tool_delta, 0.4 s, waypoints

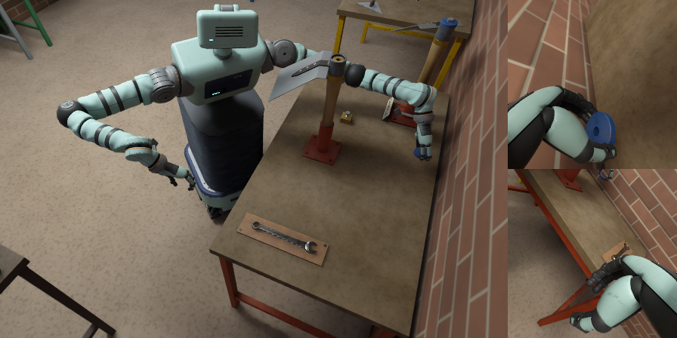R -264 911 665, 0 100 1, 98 0 -19, 40, tips 12 13 104, 18 65 105, 3 65 105. L 570 918 797, 23 97 0, 0 0 100, 43, tips 13 -11 105, 18 -66 105, 3 -67 105. Base. Camera 1657, -2 78 62, 100 3 0

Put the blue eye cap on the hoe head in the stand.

R500500500500500500501t500500500i500501500m500501500 L570564375500501500485t501478496i499515497m500509498 B500500500
